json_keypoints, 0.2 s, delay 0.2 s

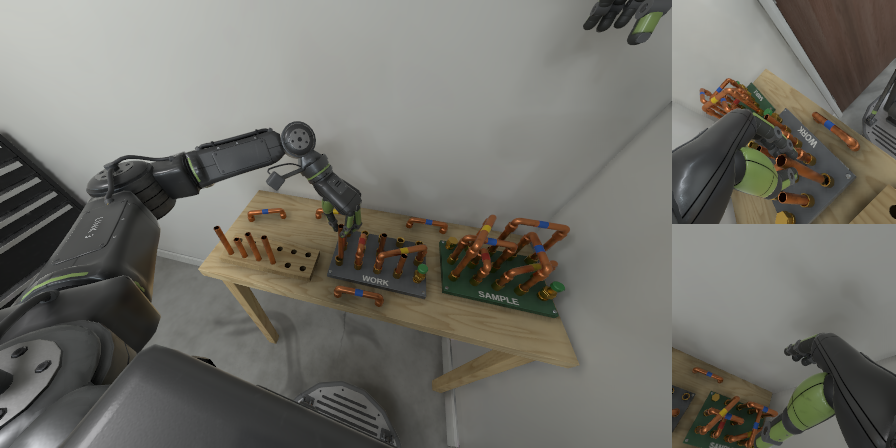R 552 -181 522, 0 0 -100, 100 -4 0, 96, tips 15 -12 123, 21 106 124, 4 106 125, -13 107 122, -28 104 102. L 442 129 149, -1 -4 -100, 18 98 -4, 7, tips 14 -34 124, 24 -55 126, 6 -58 125, -10 -43 56, -22 -42 51. Base. Camera 100 26 559, 64 22 -74, 32 -95 0
{"right": {"points": [552.3, -181.0, 641.9, 493.7, -179.1, 522.2, 609.6, -183.4, 521.7], "thumb": [15.0, -12.0, 123.1], "index": [21.1, 105.6, 124.2], "middle": [4.0, 106.3, 125.3], "ring": [-12.5, 106.7, 121.6], "little": [-28.1, 104.4, 102.2]}, "left": {"points": [443.5, 133.4, 268.6, 444.8, 142.4, 148.2, 439.8, 115.5, 149.2], "thumb": [14.4, -33.9, 124.3], "index": [24.5, -55.1, 125.7], "middle": [6.4, -57.6, 124.9], "ring": [-10.4, -43.2, 55.7], "little": [-21.9, -41.7, 51.1]}, "base": [0.0, 0.0, 0.000]}

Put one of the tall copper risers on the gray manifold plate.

{"right": {"points": [552.0, -180.5, 642.0, 493.5, -178.7, 522.3, 609.4, -183.1, 521.8]}, "left": {"points": [442.6, 136.4, 260.1, 443.1, 141.7, 139.8, 439.3, 122.1, 140.6], "thumb": [15.8, -45.5, 121.0], "index": [22.5, -48.0, 122.7], "middle": [6.1, -52.5, 122.6], "ring": [-10.6, -43.5, 55.5], "little": [-21.5, -41.6, 51.1]}, "base": [0.1, 0.0, 0.000]}
